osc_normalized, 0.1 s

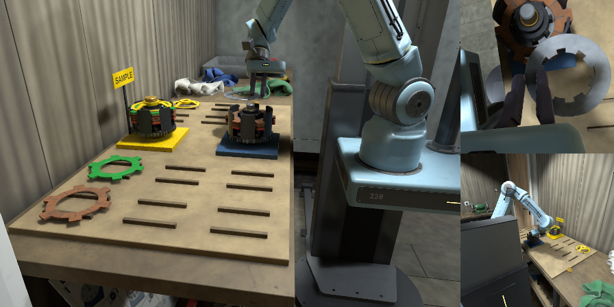R 42 -366 136, 67 0 -74, 0 -100 1, 16. Base. Camera 919 -283 343, -90 -15 -41, -17 99 0

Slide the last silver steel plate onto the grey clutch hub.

[0.119, 0.044, 0.042, 0.000, 0.000, 0.000, 0.75, 0.000, 0.000, 0.000]
